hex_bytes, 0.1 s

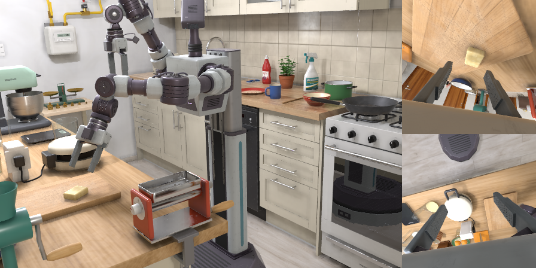R -334 211 1655, 0 100 0, 58 0 -81, 104. L -422 476 1318, -34 82 -47, 89 12 -43, 70. Camera 582, -1 27 96, 100 4 0

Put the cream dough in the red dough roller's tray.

7FF7FB8008008008000007E77FB81C78C7CE814548
